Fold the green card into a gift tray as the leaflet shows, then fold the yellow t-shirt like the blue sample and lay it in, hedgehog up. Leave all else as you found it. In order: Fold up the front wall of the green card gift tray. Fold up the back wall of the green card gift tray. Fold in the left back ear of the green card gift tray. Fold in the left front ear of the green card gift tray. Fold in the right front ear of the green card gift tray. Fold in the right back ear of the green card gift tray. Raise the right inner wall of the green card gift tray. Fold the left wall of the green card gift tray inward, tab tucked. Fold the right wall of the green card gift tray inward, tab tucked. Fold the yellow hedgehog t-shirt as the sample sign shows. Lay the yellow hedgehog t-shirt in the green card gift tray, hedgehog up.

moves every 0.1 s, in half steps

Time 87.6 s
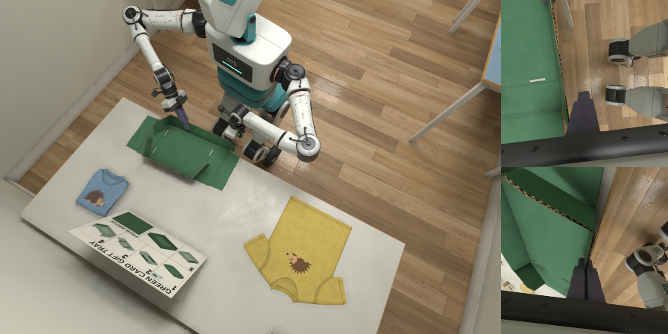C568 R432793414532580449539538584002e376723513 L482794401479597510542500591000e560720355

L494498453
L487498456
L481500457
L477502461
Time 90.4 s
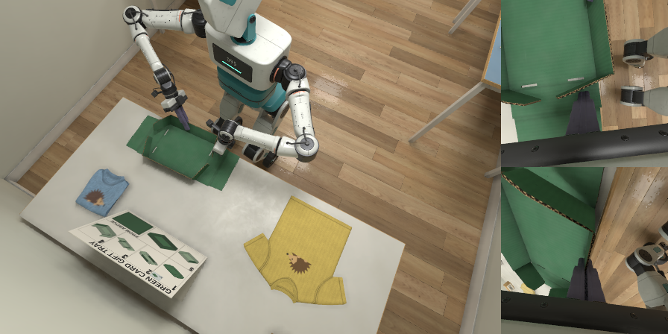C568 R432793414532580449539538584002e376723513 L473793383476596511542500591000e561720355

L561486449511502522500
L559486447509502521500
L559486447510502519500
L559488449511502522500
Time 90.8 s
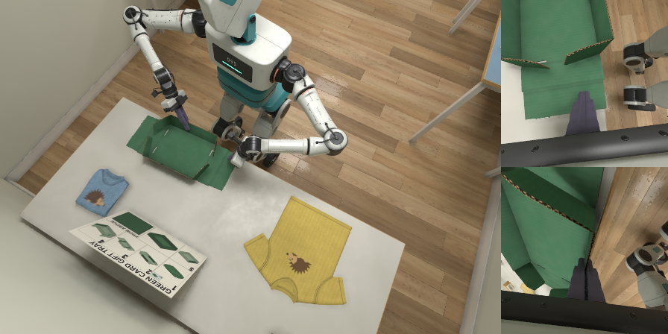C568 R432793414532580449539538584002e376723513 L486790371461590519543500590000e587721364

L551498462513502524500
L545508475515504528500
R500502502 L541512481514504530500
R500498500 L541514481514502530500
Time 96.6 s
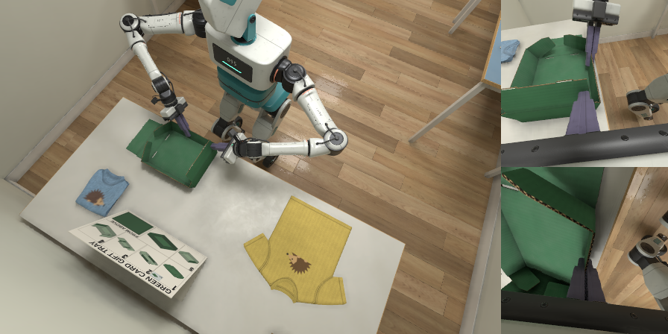C568 R433793404534583455545527585002e376721499 L465776382433565535546500589000e585722363

L494500503
hold
hold
L522500489
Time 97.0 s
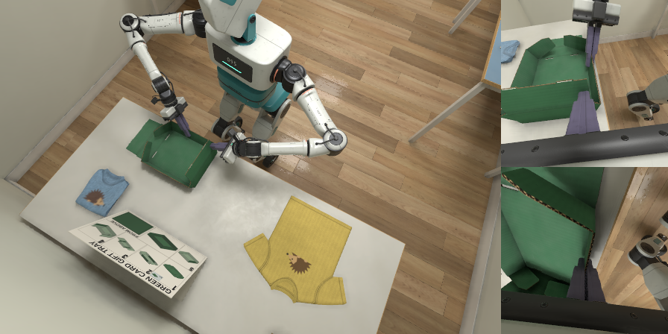C568 R433793404534583455545527585002e376721499 L465775382432565535546500589000e585722362

L545502477
L556510471
L556518473
L555524483
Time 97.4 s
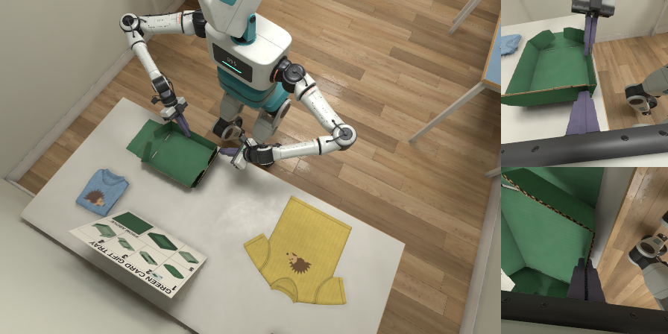C568 R433793405534583455545527585002e376721499 L477778376432565535546500589000e594722368

L553526495
L548522516
L538514535498500498514
L507494543489500493512
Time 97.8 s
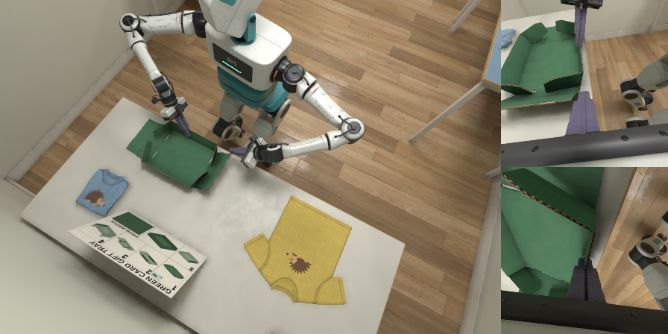C568 R433793405534583455545527585002e376721499 L486782381433566533545501589000e602722375

L476476543479498489521
L459470541475498489500e460488465
L453476536475498489511
L444490531477496489500
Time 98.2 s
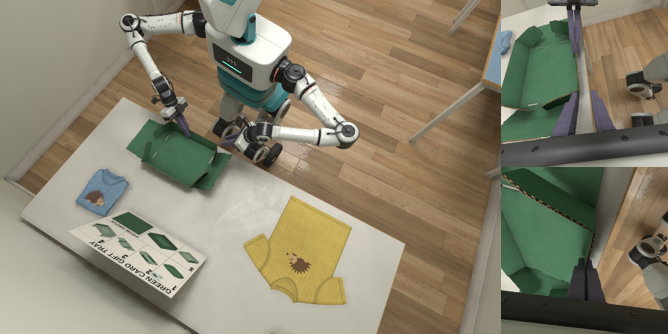C568 R434793404534583455545527585002e376721499 L477776389439577519545514588025e595720368

L436504526481496492505
L432508526483498494500
L430508526483498494504
L430508526483496494500
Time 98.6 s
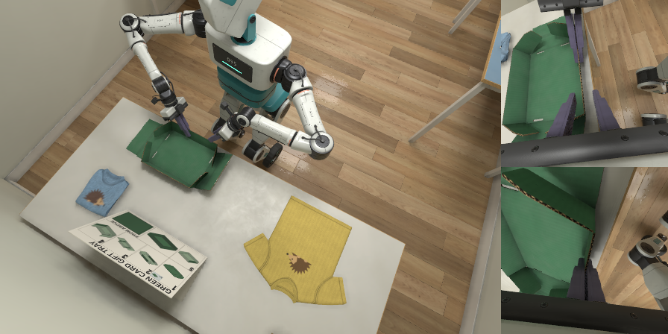C568 R434793404534583456545527585002e376721499 L462778395443582507545523586034e571719357

L434512524485496494500
L452524516490498497500e414498491
L467536504e454510498
L474540497500500500500
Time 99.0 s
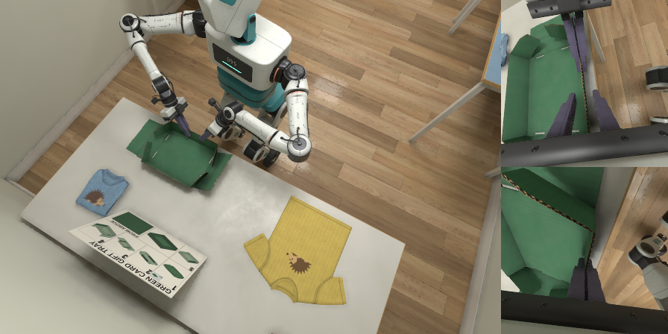C568 R434793404534583456545527585002e376721499 L452784398445583501544528585034e551720354

L476544499
L476544499
L478540499
L486524500
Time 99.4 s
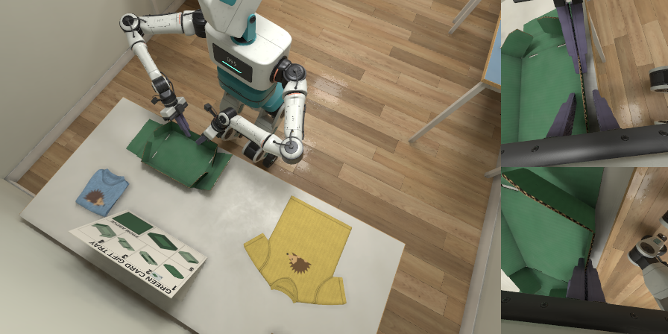C568 R434793404534583456545527585002e376721499 L447793398445584502544527585034e546726354

hold
hold
L500500500
L500500500500500500466
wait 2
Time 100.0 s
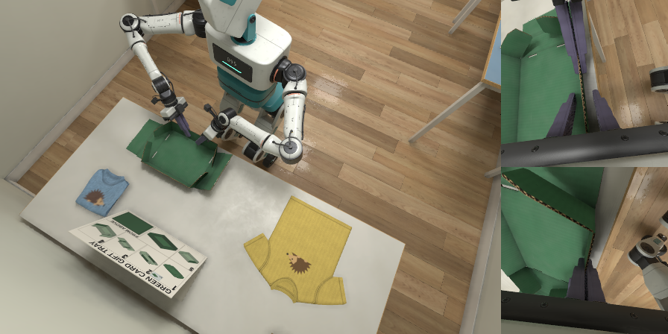C568 R434793404534583456545527585002e376721499 L447793398445584502544527585030e545726355

hold
hold
L500502500
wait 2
R498502500502500500528
R498500500
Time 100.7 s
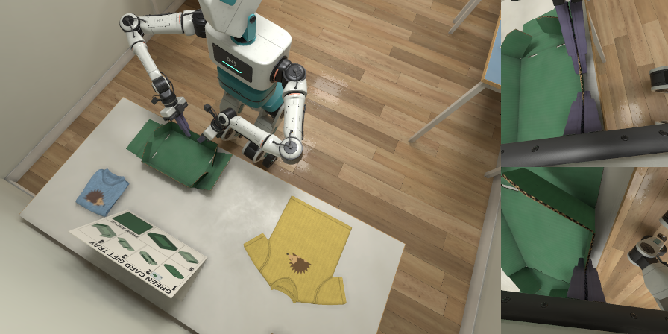C568 R434793405534583456545527585002e376721499 L447793398445584502544527585002e545726355

hold
R498494504
R488466517
R478436531
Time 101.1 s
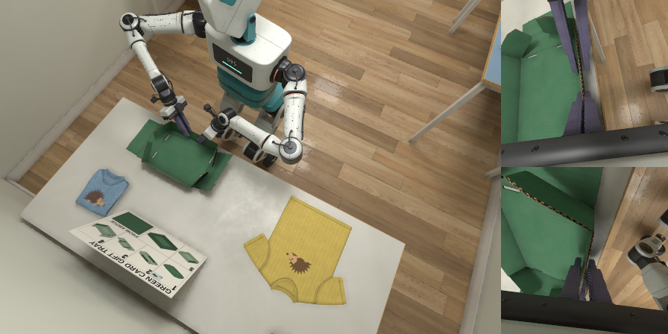C568 R432790406533583456545527585025e376720501 L447793398445584502544527585002e545726355

R473426539500498500500
R471434537498494502495
R462458528492484503500
R453482520485474504491
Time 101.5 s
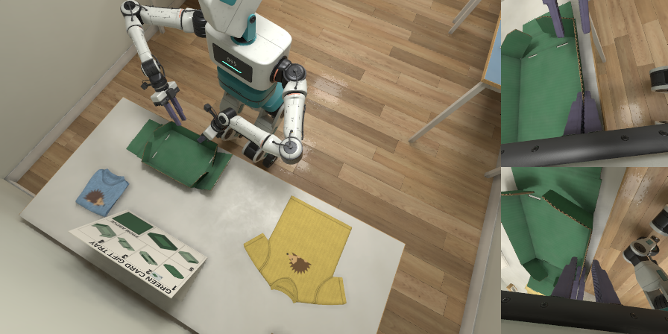C568 R425777414535582455539531587030e376716514 L447793398445584502544528585002e545726355

R447496518483470506500
R447496520481470506495
R449496520481470506500
R447496520481470508496
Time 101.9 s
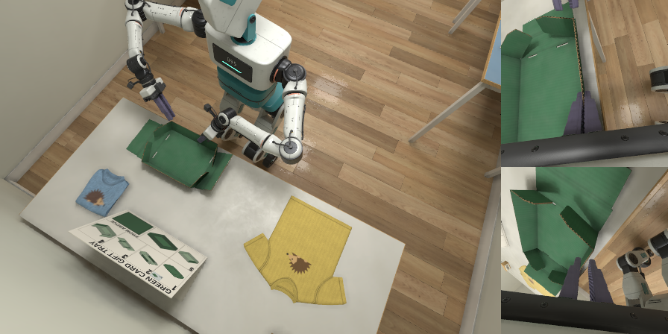C568 R414776418542578453518544588016e379719525 L447793398445584502544527585002e545726355

R447498518481470508500
R447498520483468508497
R449496520483468508500
R449496520481470508500
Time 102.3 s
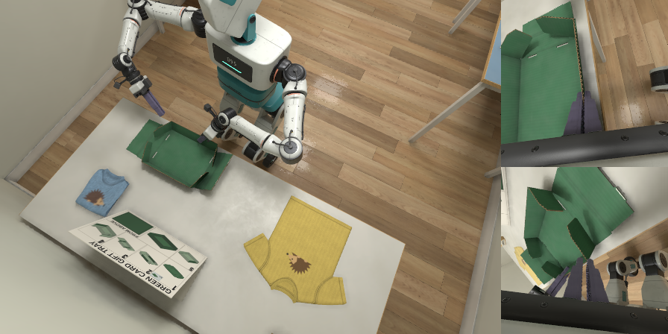C568 R402775422549574453495556583008e380720528 L447793398445584501544527585002e545726355

R447502518481470508500
R447508518483470508500
R448516516483468508500e493502479
R448524514483468508492
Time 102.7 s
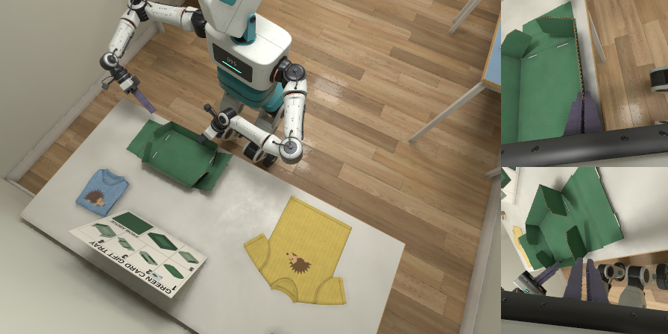C568 R391776426556570455474566570008e379721527 L447793398445584501544527585002e545726355

R446528511483470508500
R448530514483470508500
R448530514483470510500
R446530513485470510500
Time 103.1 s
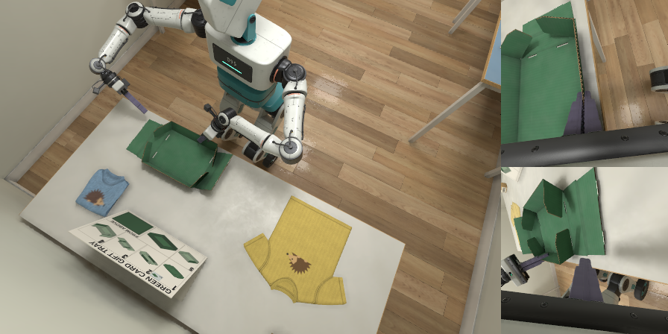C568 R379782429562568459456572553000e377724519 L447793398445584501544527585002e545726355

R446528511485470510500 L500498498501500504500
R450532512483470508500 L500494498503500508500
R467546508485478504500 L502490498507500511500
R484556502490486499500 L502490500507500511500
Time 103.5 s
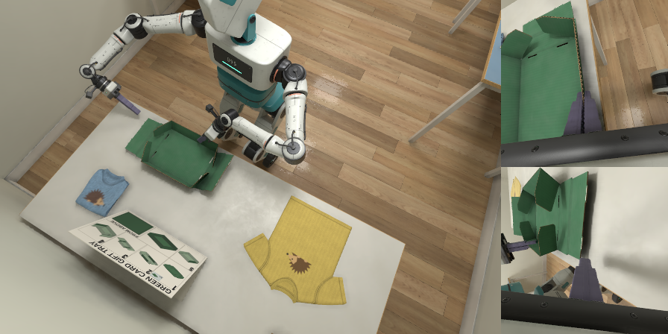C568 R369790432566566464443575533000e377729507 L447792398442581503543528586002e549727355

R494538499 L502492500505500511500
R498514498 L502492500505500509500
R500502500500500502500 L502490498507500509500
R504500499 L502490498507500509500
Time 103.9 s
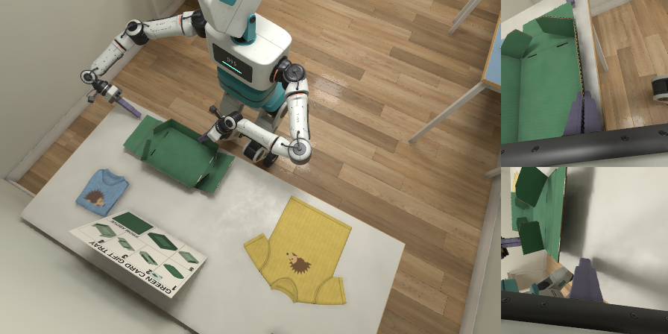C568 R369795432568564465443577530000e377732503 L448790397436577506541527587002e555728355

R517500490 L500494500503500506500
R534500482 L500498500
R543502477
R545502477
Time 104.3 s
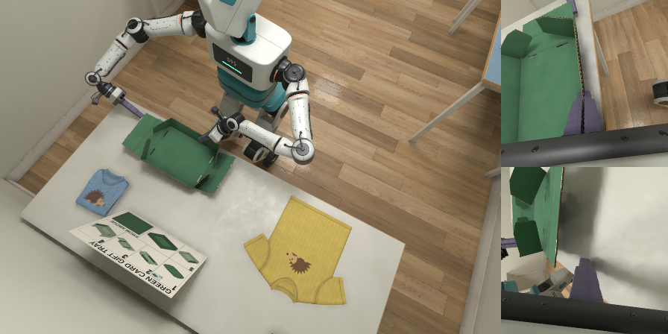C568 R375795428568565465443576530000e377732506 L448789397434575507541527587002e557729355

R545502477
R541502479
R524500487
R508500497
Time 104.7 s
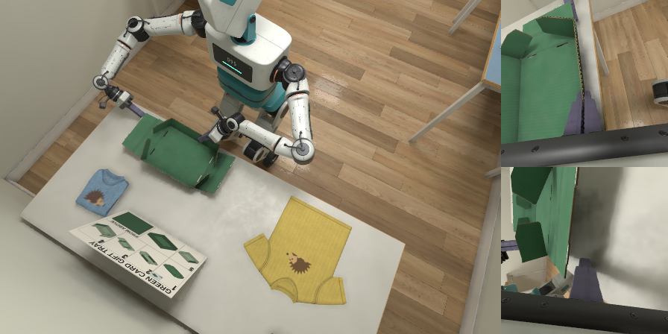C568 R383796424568565465442576530000e377732508 L448789397434575507541527587002e557729355

R500500500
hold
hold
L498504500498500498500
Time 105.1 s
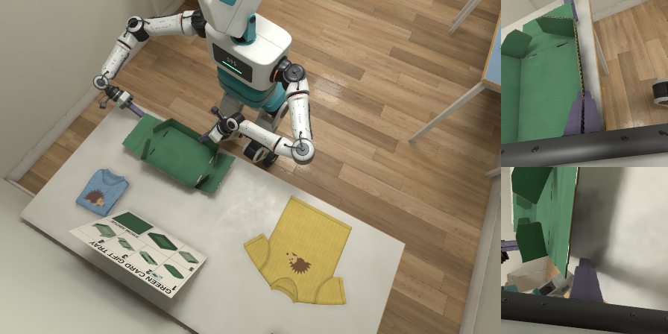C568 R383795424568565465443576530000e377732508 L448789397434575507541527587002e557729355

L498508502497500494500
L498508502497500494500
L498508502497500494500
L498508502499500494500
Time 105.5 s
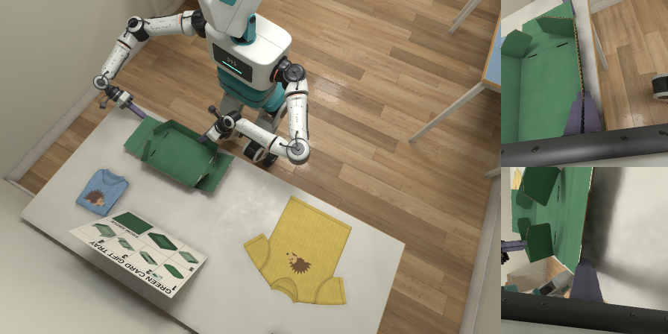C568 R383796424568565465443576530000e377732508 L447791397439579504542528586002e552728355

R500498500 L498510502499500494500
R502494498 L498510502497500494500
R502488498 L498512502497500494500
R504482499e498486504 L498512502497500494500
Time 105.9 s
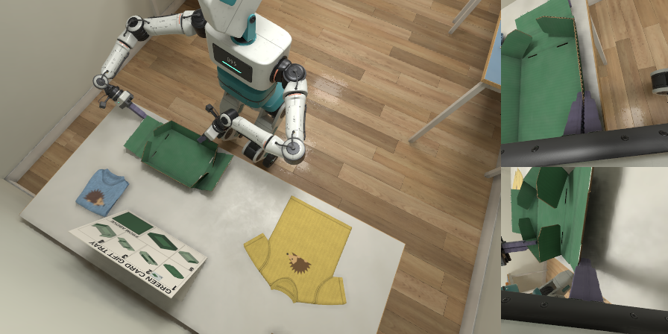C568 R384794424568565465443576530000e377731508 L447792398443582502544528586002e548727355

R506478497 L498512502499500494500e482494500
R507474495 L498508502500500496500e486490500
R509470495 L500508500500500498500e496496500
R513468494 Le500504500
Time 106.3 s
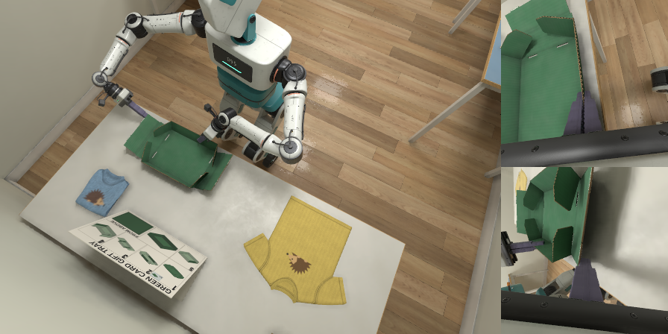C568 R386788423568565465443576530000e377728510 L447793398444583501544528585002e545726355

R517468490500500500514 L500506500
R518470488500500500507
R518472486500500500520
R518476484502500502500
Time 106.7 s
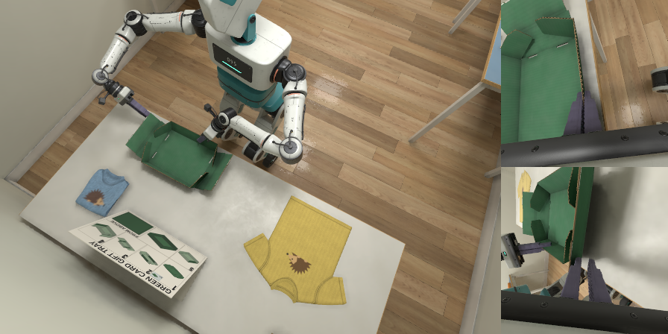C568 R389782420567566465442575530013e376726511 L446793398444583501544528585002e545726355

R516480484503500504521
R514486484505500509500 L502508500507502495500
R512488483505500511540 L500506500511502493500
R512490483505500511525 L500506500515502492500
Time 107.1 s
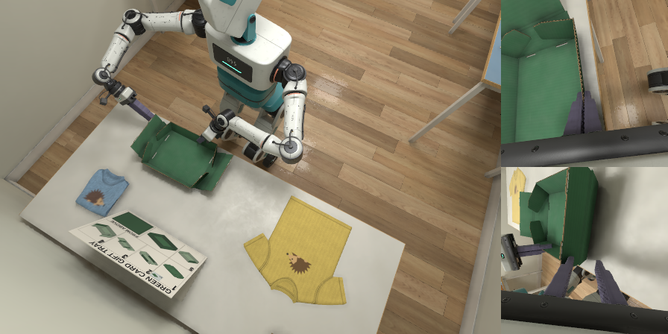C568 R392779417562571468437570533049e376724509 L446793397447585505544523587002e545726355

R512492485505500511514 L500506498517500490500
R514496484505500511500 L500506498517500490500
R518496482505500509500 L500506498517500492500
R522496485505500507500 L500506498515500492500
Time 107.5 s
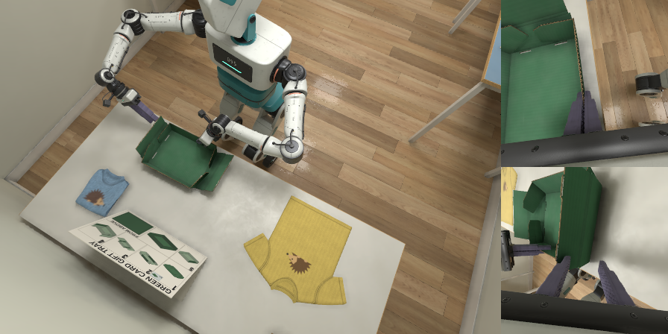C568 R396777414557577471432564535057e376722506 L446793397452587516545509589002e545725354

R524496485505502507500 L500506498513502494500
R524498487503502506500 L500506500509502495500
R524498489501500504500
R515500494
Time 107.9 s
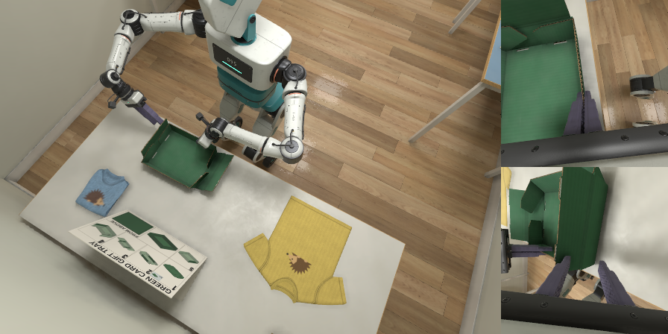C568 R401777411553580472429560537057e376720504 L446793396455587520546504589002e545725354

L500506502500500500500
R500500498500500500500
hold
hold
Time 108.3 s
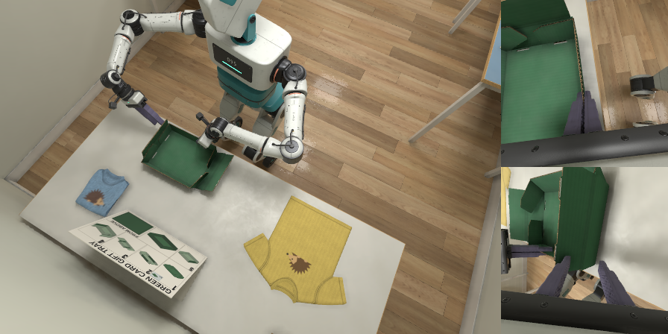C568 R401777411553580472429560537057e376720504 L446793396454587519546504589002e545725354

R504502497500500500500
R511504493502500502500
R515506492503500504500
R517508490503500506500
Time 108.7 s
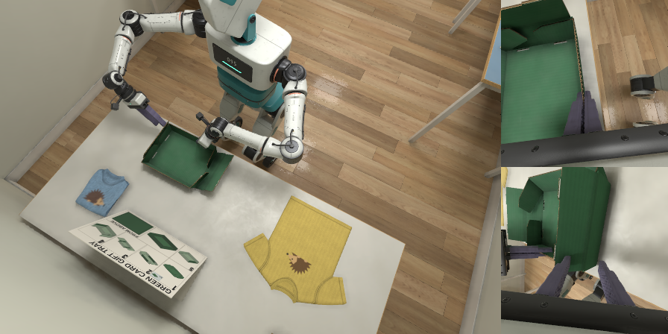C568 R403778410551582474427557538057e376720503 L446793396454587519546504589002e545725354

R520510488505500509500
R522512489505500509500
R520514488503500508500
R519514490503500506500
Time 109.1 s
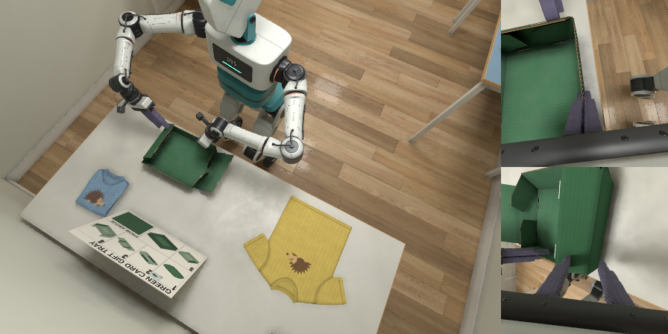C568 R407780408545586476424551540057e376719499 L446793396454587519545504589002e545725354

R517516490505500507500
R517518492505500509500
R513520494505500509500
R508522497505500507500
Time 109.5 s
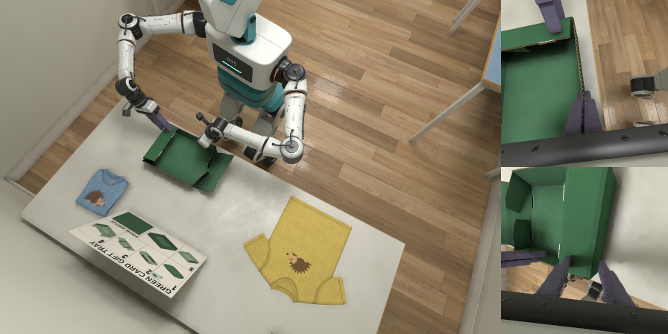C568 R409783406540589479421545542057e376718496 L446793396454587519545504589002e545725354

R506518499503498504500
hold
hold
hold
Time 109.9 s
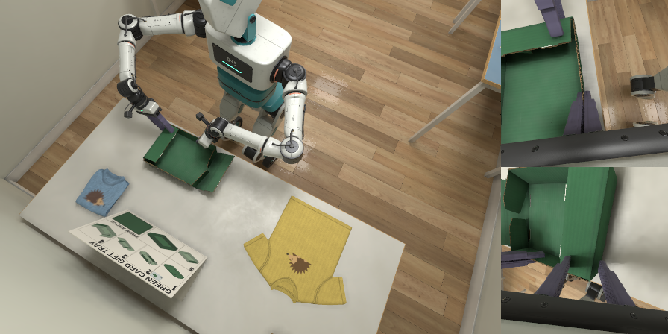C568 R410784406539590480420544541057e376718494 L446793396454587519545504589002e545725354

R502514500503500504496e499494492
R504520500505500507494e503492488
R502522500505500509500
R498524504507500511495
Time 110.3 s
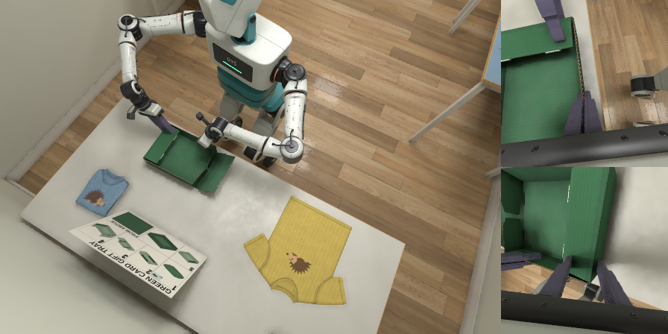C568 R410787406535592481418539542048e377717493 L446793396454587519545504589002e545725354

R496522503507500511500
R496522503507500511495
R496520503507500511500
R496520503507500509500
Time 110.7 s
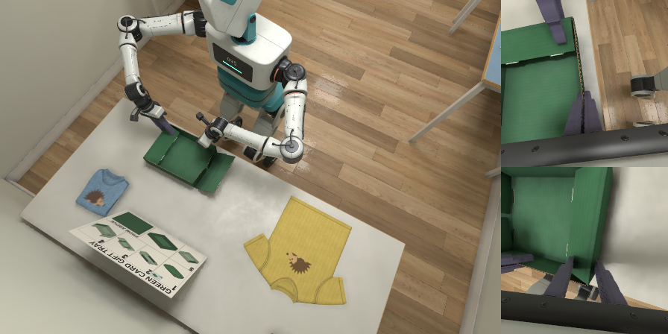C568 R410789406528595485416532544044e377716490 L446793396454587519545504589002e545725354

R496518503505500507500
hold
hold
hold
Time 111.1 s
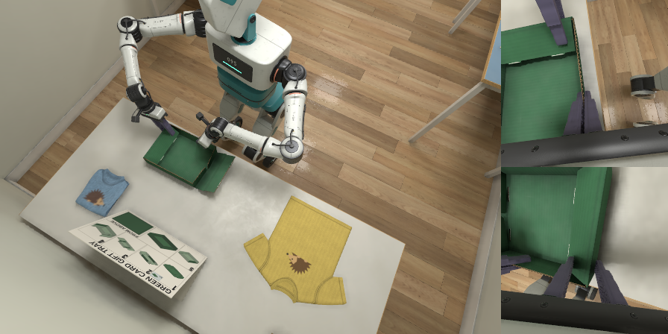C568 R410790406526596486415530544043e377716488 L446793396454587519545504589002e545725354

hold
R493514505505500507491
R491518507508500515483
R491518507510500517500
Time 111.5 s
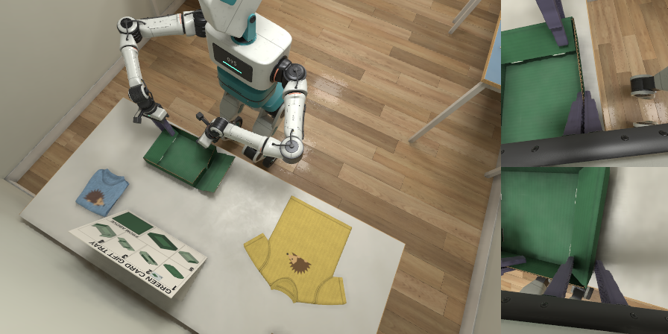C568 R409791406520597489414523545036e378715487 L446793396454587519546504589002e545725354

R489514509512500518476
R491510507512500518500
R493508505510500517490
R489506507508500515500
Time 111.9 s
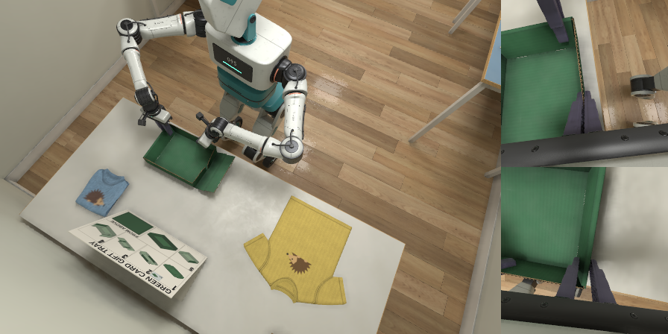C568 R408792407508600495412510546021e379713481 L446793396454587519546504589002e545725354

R487506508508500515490
R487506506508502513500 L502506500
R487508506509502511500
hold
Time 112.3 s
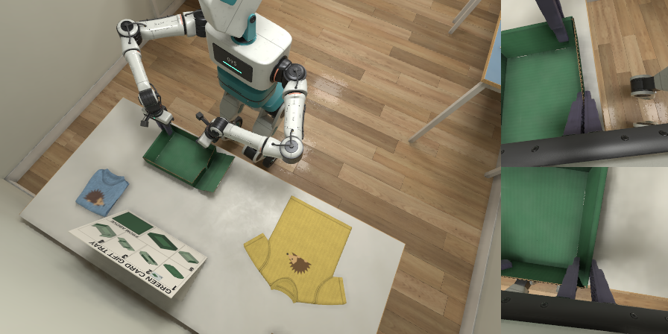C568 R407792407502600498411503546020e380711478 L446793397454587519546504589002e545725354

R487508506505500507500
hold
R489508507
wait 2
R489504507
R489502507
R489498507
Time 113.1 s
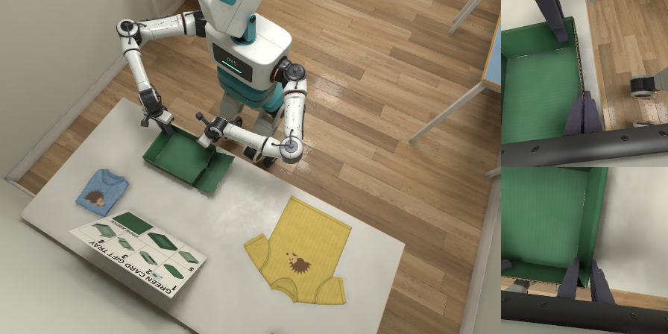C568 R407792408502600499411502546020e380711478 L445793397454587519546504589002e545725354

R489496505
R491496505
R491494505
hold
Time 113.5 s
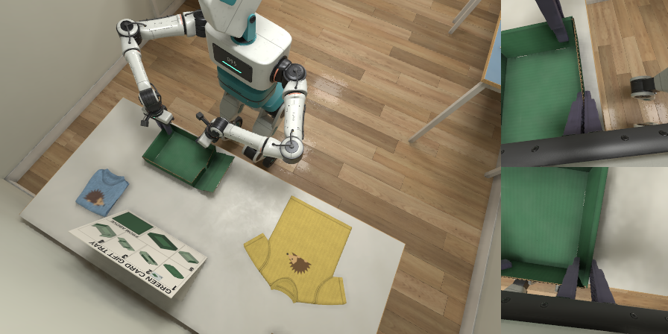C568 R407791408501600499411501546020e381710478 L445792397453586520546504589002e545725354

R492498503
hold
hold
R492502503500500498500
R492504503497500492500
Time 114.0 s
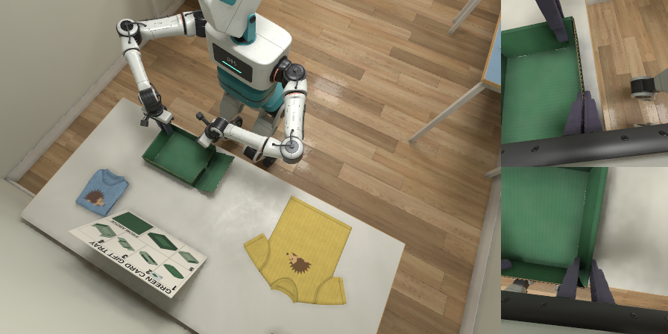C568 R407791408502600499411502546019e380710478 L445792397453586520546504589002e545725354

R494504503496500487490
R494504501494500485491
R496502501492500485492
R496502501492502485492
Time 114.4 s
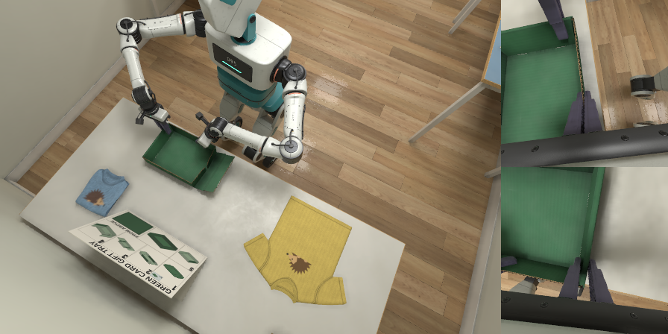C568 R407791408513599493412515545016e378713484 L445793397454587519546504589002e545725354

R494502501494502487492
R494502501495500489493
R494502501497500494493
R494502501497500496492
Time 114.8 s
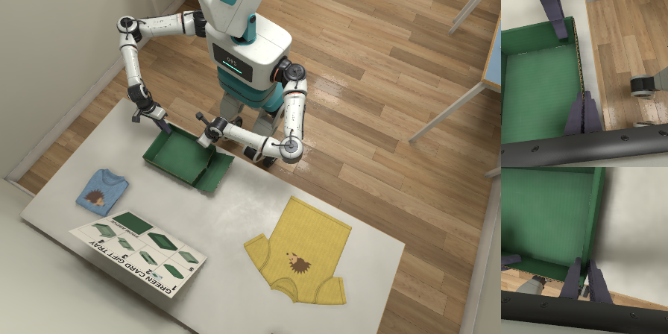C568 R407791408520598490413522545015e377715488 L445793397454587519546504589002e545725354

hold
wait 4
R494502501500500500515
R494502501502500502510
R496502501
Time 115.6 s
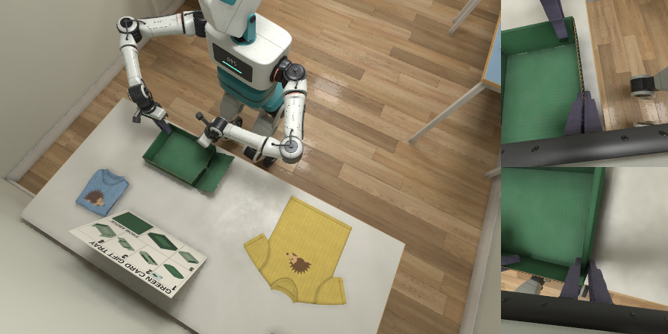C568 R406791408518598491413520545015e378715487 L445793397454587519546504589002e545725354

R498504500500500500500
R502512498503500504500
R502520498506500513500
R502524498511500522500e514484455
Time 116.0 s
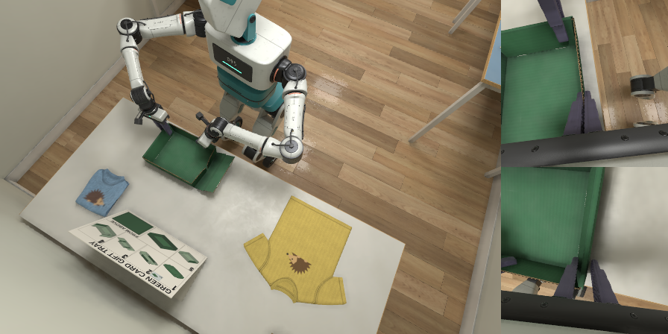C568 R407793408513599493412515546026e378714484 L445793397454587519546504589002e545725354

R502522498513500526474
R500512500509500521500
R496510503507500511500
R494508503504500502500
